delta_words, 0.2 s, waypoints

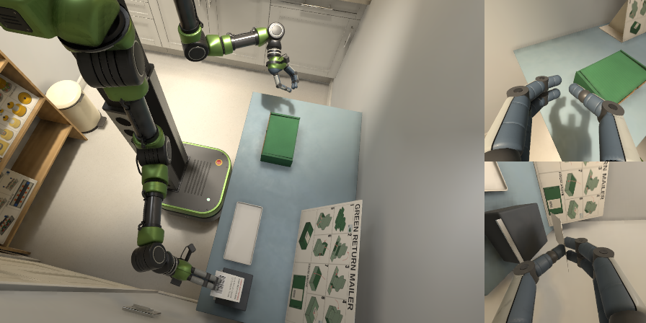R -80 1025 33, 90 31 -32, 29 -95 -10, 0, tips 0 -6 144, 12 5 146, -12 7 146. L 222 1050 826, 58 53 -62, -74 3 -67, 11, tips 0 14 144, 12 -14 146, -12 -14 145. Base. Camera 2105, 1 91 41, 100 -1 0

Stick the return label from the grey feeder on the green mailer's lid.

R right 28 down 7 away 13 tipaway 2 tipleft 2t500513493i500487494m500489495 L right 10 up 4 near 11 tipaway 5 cw 7 tipright 10 open 5t500503502i500498501m500499501 B500500500
